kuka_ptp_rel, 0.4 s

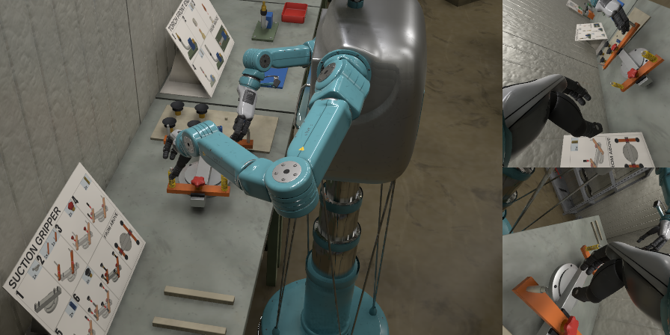R joints 9 34 -36 121 52 -65 -63, 333 -88 988, 38 8 -92, -17 99 1, 39, tips 15 20 125, 24 74 126, 6 74 125. L joints 43 77 -56 123 76 -33 -33, 429 260 1122, 42 2 -91, -36 92 -15, 52, tips 16 -13 125, 24 -80 125, 6 -80 125. Torso joints 483. Base. Camera 20 1511 2167, 13 -77 -63, -99 -17 1

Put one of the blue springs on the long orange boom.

R: PTP_REL {A1 -8.35, A2 10.94, A3 10.82, A4 -0.69, A5 7.11, A6 8.58, A7 -1.62}
R: GRIP(38.8)
L: PTP_REL {A1 0.04, A2 0.05, A3 0.03, A4 0.09, A5 -0.01, A6 -0.04, A7 0.08}
L: GRIP(52.2)
